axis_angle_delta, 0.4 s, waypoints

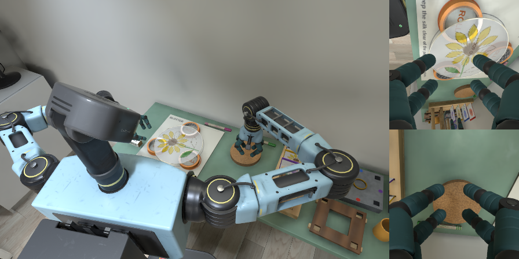R 427 -290 149, 0 5 -100, 9 99 5, 21, tips 19 -19 131, 19 19 131, -19 18 131, -19 -19 131. L 457 163 159, 13 -42 -90, 98 -9 18, 43, tips 19 30 131, 19 -30 131, -19 -30 131, -19 30 131. Base. Camera -179 -281 923, 65 21 -73, 20 -97 -10

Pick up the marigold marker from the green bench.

right position: -0.2 -12.9 1.3; rotation: -0.22 0.10 -0.97 5.3; gripper: 2.2; thumb: 0.0 0.0 0.0; index: 0.0 0.1 0.0; middle: 0.0 0.1 0.0; ring: 0.0 -0.1 0.0
left position: 0.8 -3.2 2.1; rotation: -0.08 -0.54 -0.84 31.0; gripper: 4.4; thumb: 0.0 0.0 0.0; index: 0.0 0.0 0.0; middle: 0.0 0.0 0.0; ring: 0.0 0.0 0.0
base: 0.0 0.0 0.0
